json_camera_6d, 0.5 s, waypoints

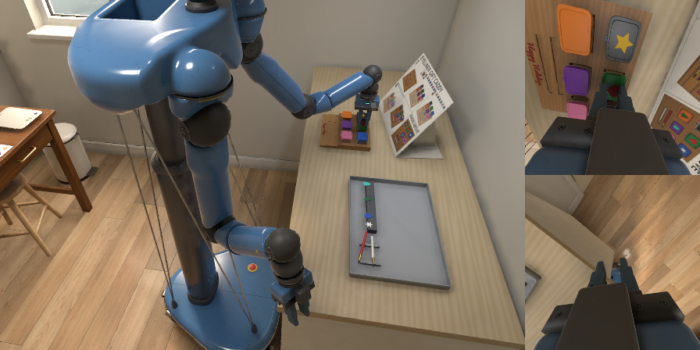R 89 343 932, 20 86 48, -76 44 -47, 28. L 436 -230 1641, 1 74 67, 99 10 -13, 22. Base. Camera 1840, -1 -74 -67
{"right": {"position": [0.089, 0.343, 0.932], "rotation": [0.615, 0.272, -0.740, -0.764, 0.439, -0.473], "gripper": 0.028}, "left": {"position": [0.436, -0.230, 1.641], "rotation": [0.166, -0.660, 0.733, 0.986, 0.101, -0.133], "gripper": 0.022}, "base": [0.000, 0.000, 0.000]}

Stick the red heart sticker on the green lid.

{"right": {"position": [0.089, 0.343, 0.932], "rotation": [0.615, 0.272, -0.740, -0.764, 0.439, -0.473], "gripper": 0.028}, "left": {"position": [0.436, -0.226, 1.645], "rotation": [0.166, -0.660, 0.733, 0.986, 0.101, -0.133], "gripper": 0.037}, "base": [0.000, 0.000, 0.000]}
